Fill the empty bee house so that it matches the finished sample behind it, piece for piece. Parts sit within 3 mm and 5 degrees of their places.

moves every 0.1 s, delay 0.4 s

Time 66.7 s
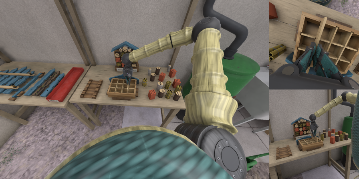C549 R485651405500600495400500505005e587537380 E474549

R499513499502500500500e497507503
R499514499e496506503
R499514499e495506503
R499513500e496506503
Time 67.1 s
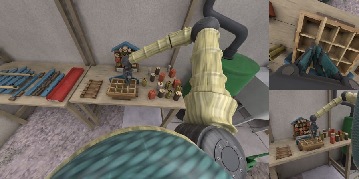C549 R485655405500600499400500505005e586537380 E474549

R500512500e496507503
R500510500e498505502
R500508499e497505502
R499505499e499502501
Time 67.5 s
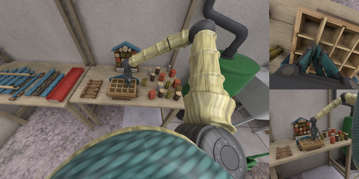C549 R485660405500600500400500505005e584539381 E474549

R499503499e498502501
Re500500500
hold
hold
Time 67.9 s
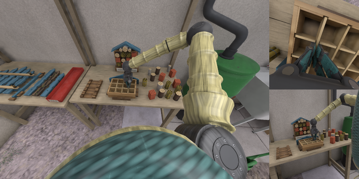C549 R485665405500600500400500505005e583542382 E474549

hold
hold
R499501500500500500510
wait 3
R500493499
